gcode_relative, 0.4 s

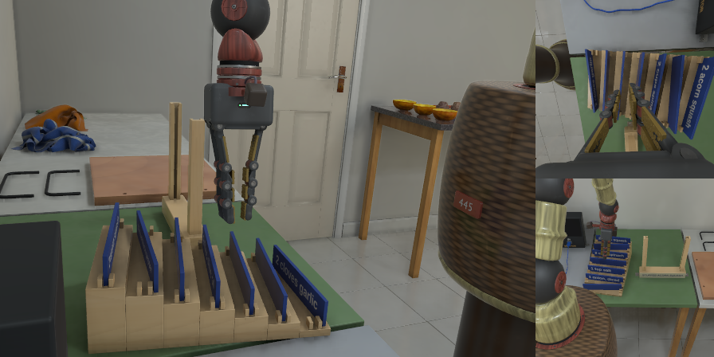R 565 -61 963, 0 12 -99, 100 7 1, 18. Camera 732 587 1207, -30 -91 -28, -95 29 7

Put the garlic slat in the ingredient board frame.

G91 G1 X-79.4 Y5.5 Z-32.0
